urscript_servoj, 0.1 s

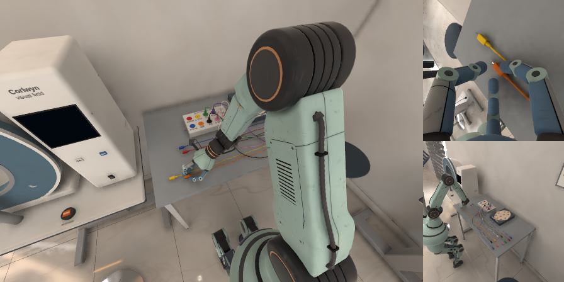R joints 1 22 129 72 47 25, 345 171 32, 1 70 -72, 0 -72 -70, 24, tips 0 -20 147, 17 10 147, -17 10 146. Torso joints 208. Base. Head -22 52. Camera 46 182 629, 57 -23 -79, -37 -93 0
servoj([0.0129, 0.3865, 2.2505, 1.2586, 0.8265, 0.4362])
rq_move(213)
set_thumb([0.000, -0.020, 0.147])
set_index([0.017, 0.010, 0.147])
set_middle([-0.017, 0.010, 0.146])
set_torso([0.208])
set_base([0.000, 0.000, 0.0000])
set_head([-0.3822, 0.9084])

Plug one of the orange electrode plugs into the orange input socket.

servoj([0.0020, 0.4194, 2.2484, 1.2987, 0.8121, 0.3953])
rq_move(212)
set_thumb([0.000, -0.019, 0.146])
